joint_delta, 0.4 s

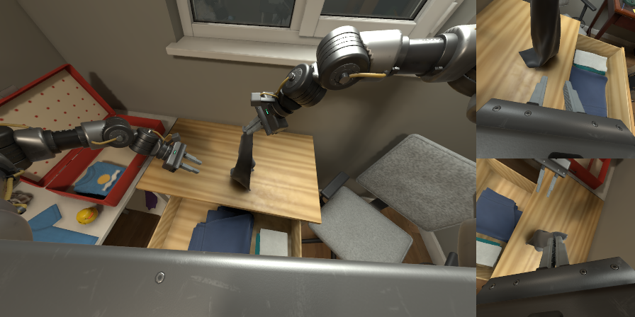R joints 107 26 -102 114 -47 3 60, 509 -14 519, 16 54 -83, 81 41 42, 4. L joints 75 55 -99 107 -35 19 49, 467 189 343, -3 -75 -66, -100 4 0, 32. Torso joints 829. Base. Head 3 54. Camera 127 5 890, 58 3 -81, 5 -100 0

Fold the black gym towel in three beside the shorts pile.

R501501500503500499500496 L499499500500501499500500 B429504425 E499500
